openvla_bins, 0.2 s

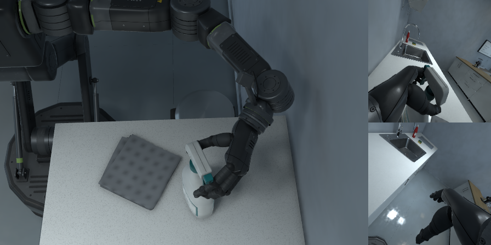R -523 -28 801, 3 47 88, 2 88 -47, 96, tips 15 -12 123, 21 106 124, 4 106 125, -13 107 122, -28 104 102. L 24 94 876, -85 40 35, -15 -81 56, 80, tips 15 -2 125, 21 -102 124, 4 -92 125, -13 -93 121, -27 -92 108. Camera 1031, -3 -47 -88

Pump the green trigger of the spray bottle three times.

128 128 128 128 128 128 255 128 128 128 128 128 128 128 128 128 128 128 128 128 128 128 128 128 128 128 128 128 209 128 128 128 128 130 129 128 128 128 128 128 128 128 128 128
